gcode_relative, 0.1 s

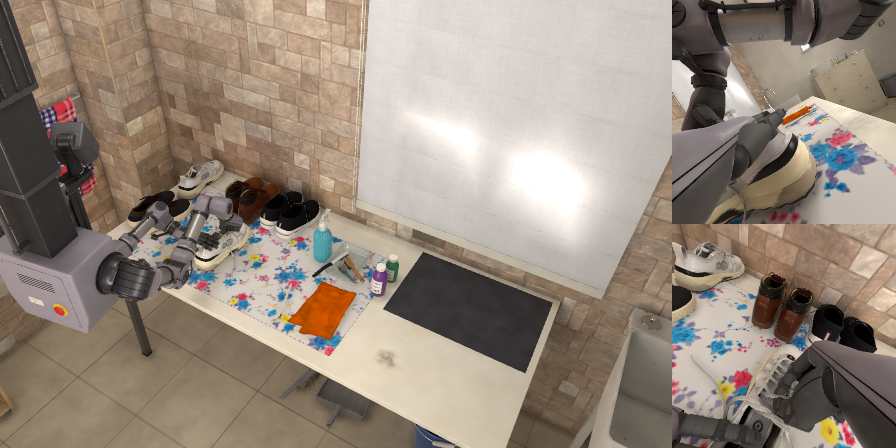R 659 -129 846, -17 25 -95, 97 -14 -21, 0, tips 16 41 122, 21 50 123, 5 44 65, -12 41 58, -27 38 53. L 549 -59 787, -14 -49 -86, -3 87 -49, 29, tips 56 -104 74, 30 -143 97, 5 -153 102, -20 -144 98, -44 -122 86. Base. Camera -801 -1124 2333, 73 25 -64, 35 -94 2

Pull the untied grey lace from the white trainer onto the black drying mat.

T1 G91 G1 X0.4 Y-3.1 Z6.0
T1 M100 (middle) 0.0 1.0 -0.9
T2 G91 G1 X0.0 Y0.0 Z0.0 A0.0 B0.0 C0.0 S14.5
T2 M100 (thumb) -1.2 0.0 0.0
